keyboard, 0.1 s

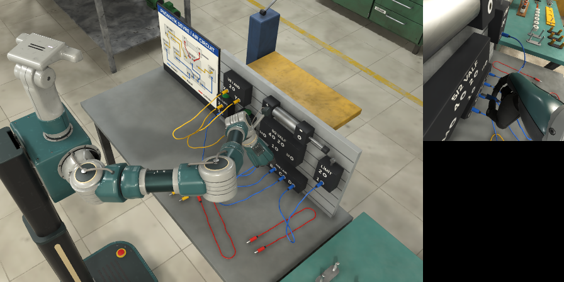R 200 1124 934, 17 88 44, 61 26 -75, 0, tips 19 35 106, 20 56 108, 7 45 62, -10 43 55, -22 42 50. Base. Camera 1277, 0 74 67, 100 0 0

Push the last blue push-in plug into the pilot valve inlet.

> d4 r1 w3 k1 j1 x1
